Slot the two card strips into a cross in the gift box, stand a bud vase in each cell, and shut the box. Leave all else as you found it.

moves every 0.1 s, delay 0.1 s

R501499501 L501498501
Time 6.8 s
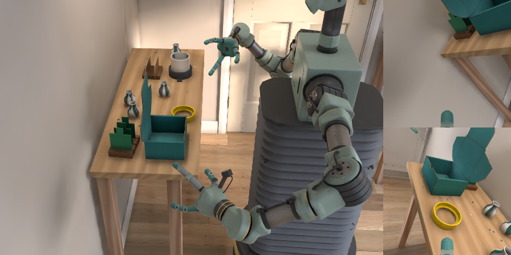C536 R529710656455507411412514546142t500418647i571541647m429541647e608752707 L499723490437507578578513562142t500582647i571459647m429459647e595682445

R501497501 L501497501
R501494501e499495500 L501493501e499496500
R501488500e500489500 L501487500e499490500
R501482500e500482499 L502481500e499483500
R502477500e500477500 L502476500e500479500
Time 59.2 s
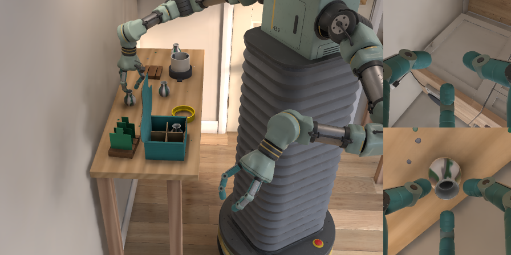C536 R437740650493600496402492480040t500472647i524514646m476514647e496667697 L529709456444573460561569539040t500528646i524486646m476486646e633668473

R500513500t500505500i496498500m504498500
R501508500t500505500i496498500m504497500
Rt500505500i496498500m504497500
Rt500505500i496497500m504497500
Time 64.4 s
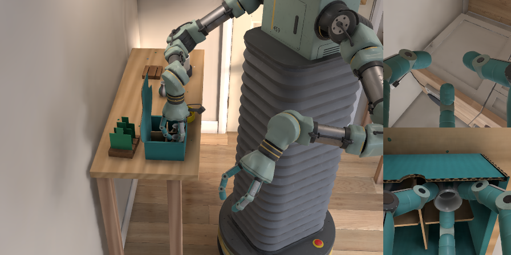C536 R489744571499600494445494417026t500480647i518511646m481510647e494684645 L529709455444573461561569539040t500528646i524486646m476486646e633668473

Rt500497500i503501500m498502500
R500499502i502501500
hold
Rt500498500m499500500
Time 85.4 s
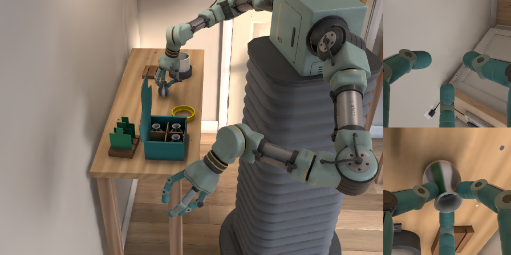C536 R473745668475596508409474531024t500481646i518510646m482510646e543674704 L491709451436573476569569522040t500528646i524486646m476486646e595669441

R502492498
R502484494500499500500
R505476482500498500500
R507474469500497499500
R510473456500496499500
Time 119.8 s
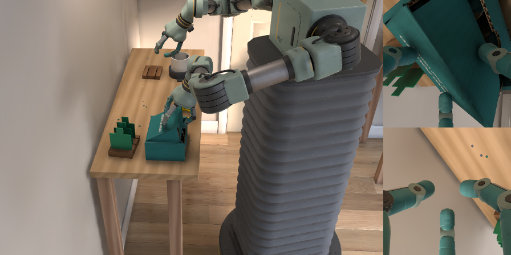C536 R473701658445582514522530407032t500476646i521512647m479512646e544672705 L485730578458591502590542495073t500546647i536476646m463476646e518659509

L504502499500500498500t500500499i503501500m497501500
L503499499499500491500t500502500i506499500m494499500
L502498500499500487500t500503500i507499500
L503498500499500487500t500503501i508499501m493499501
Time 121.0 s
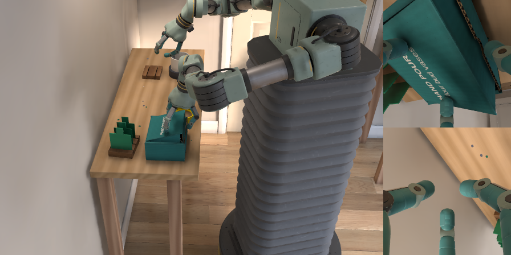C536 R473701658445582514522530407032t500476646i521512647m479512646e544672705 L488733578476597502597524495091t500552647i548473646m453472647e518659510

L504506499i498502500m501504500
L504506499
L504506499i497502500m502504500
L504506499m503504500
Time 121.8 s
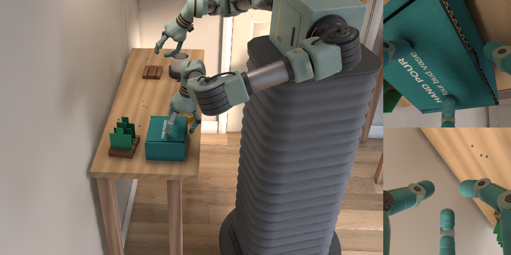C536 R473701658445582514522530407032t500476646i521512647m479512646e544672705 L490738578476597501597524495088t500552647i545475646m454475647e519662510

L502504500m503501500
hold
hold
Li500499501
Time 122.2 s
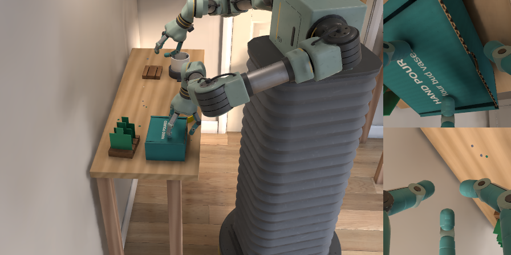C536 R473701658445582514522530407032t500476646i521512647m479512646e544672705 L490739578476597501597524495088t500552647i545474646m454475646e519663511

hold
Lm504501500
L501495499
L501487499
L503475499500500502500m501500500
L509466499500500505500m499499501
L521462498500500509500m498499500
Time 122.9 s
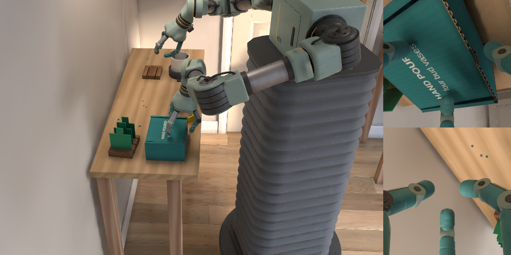C536 R472701658445582514522530407032t500476646i521512647m479512646e544672705 L490736578476597502597524495086t500552647i545473647m457475646e518661510

L534463497500500512500i500501499
L541467496501500514500
L542470497501500514500
L534476498501500512500
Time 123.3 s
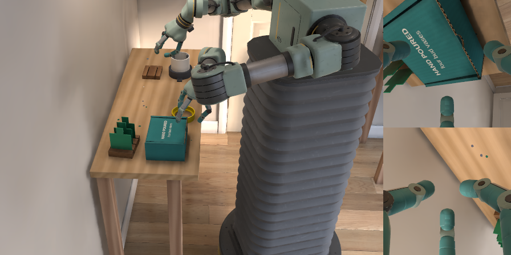C536 R473701658445582514522530407032t500476646i521512647m479512646e544672705 L500722577462592502592538495087t500552647i544474646m456474646e516651508

L525482498500500509500
L514489499
hold
hold
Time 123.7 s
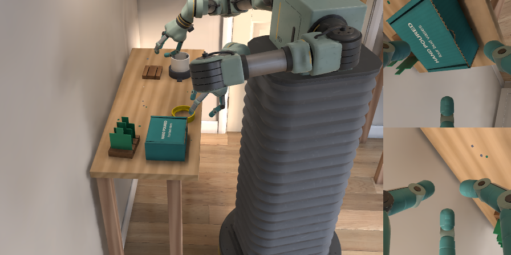C536 R473701658445582514522530407032t500476646i521512647m479512646e544672705 L509715577451587503587549495087t500552647i545474646m455474646e514645512

L502499499
hold
hold
hold
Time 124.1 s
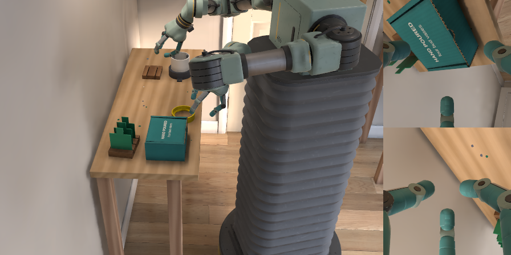C536 R472701658445582514522530407032t500476646i521512647m479512646e544672705 L510715577451587503587549495087t500552647i545474646m455474646e514645512

hold
hold
hold
hold
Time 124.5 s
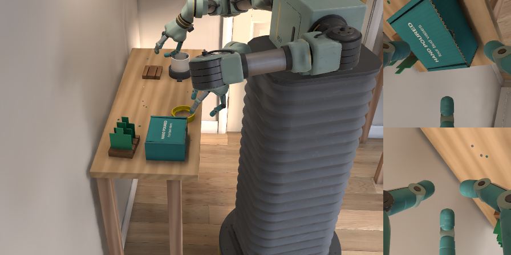C536 R473701658445582514522530407032t500476646i521512647m479512646e544672705 L510715577451587502587549495087t500552647i545474646m455474646e514645512

done
